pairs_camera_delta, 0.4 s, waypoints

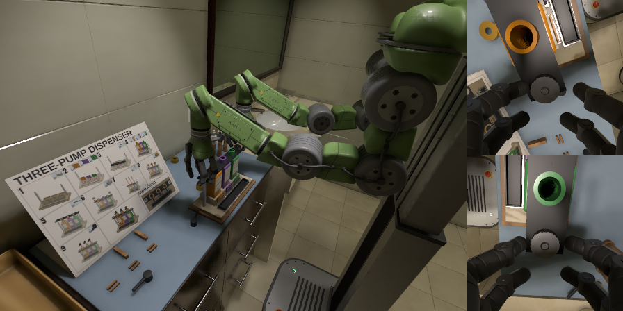R 24 -48 983, -8 85 53, -92 -27 29, 37, tips 19 -25 147, 18 27 147, -18 24 147, -18 -25 147. L -110 68 776, -8 85 53, 64 45 -63, 44, tips 17 36 147, 18 -24 146, -18 -24 146, -18 24 146. Base. Camera 650, 8 -85 -52

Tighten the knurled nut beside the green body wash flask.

R: position x=+1 y=-1 z=+3 rotation rx=-0.3 ry=-0.1 rz=+0.1 grip=-3 thumb thumb_x=+0 thumb_y=+0 thumb_z=+0 index index_x=+0 index_y=-3 index_z=+0 middle middle_x=+0 middle_y=+0 middle_z=+0 ring ring_x=+0 ring_y=+0 ring_z=+0 | L: position x=+2 y=-3 z=+2 rotation rx=-0.3 ry=-0.1 rz=-0.1 grip=-10 thumb thumb_x=+1 thumb_y=-11 thumb_z=-1 index index_x=+0 index_y=-1 index_z=+0 middle middle_x=+0 middle_y=+0 middle_z=+0 ring ring_x=+0 ring_y=+1 ring_z=+0 | base forward=+0 left=-1 turn_left=-0.1
